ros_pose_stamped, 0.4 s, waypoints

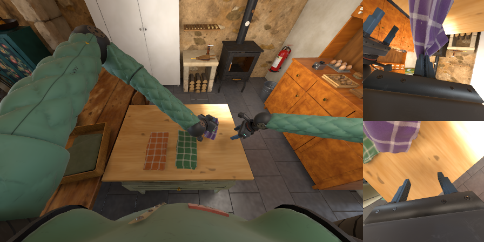R 591 -350 933, 24 35 -91, 86 -51 3, 70. L 620 -196 1035, 64 -58 -50, 68 74 1, 3. Base. Head 0 50. Camera 140 -8 1608, 64 0 -77, 0 -100 0
right_pose: {position: {x: 0.5913, y: -0.3498, z: 0.9327}, orientation: {x: -0.848, y: -0.484, z: -0.195, w: 0.092}}
right_gripper: {position: 0.0698}
left_pose: {position: {x: 0.6200, y: -0.1962, z: 1.0350}, orientation: {x: 0.317, y: 0.806, z: -0.178, w: 0.468}}
left_gripper: {position: 0.0031}
base: {forward: 0.0000, left: 0.0000, turn_left: 0.000}
head: {pan: -0.002, tilt: 0.872}

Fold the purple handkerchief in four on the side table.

right_pose: {position: {x: 0.5998, y: -0.3573, z: 0.9341}, orientation: {x: -0.789, y: -0.587, z: -0.147, w: 0.108}}
left_pose: {position: {x: 0.6110, y: -0.1964, z: 1.0273}, orientation: {x: 0.389, y: 0.795, z: -0.201, w: 0.419}}
left_gripper: {position: 0.0051}
base: {forward: -0.0005, left: 0.0000, turn_left: 0.000}
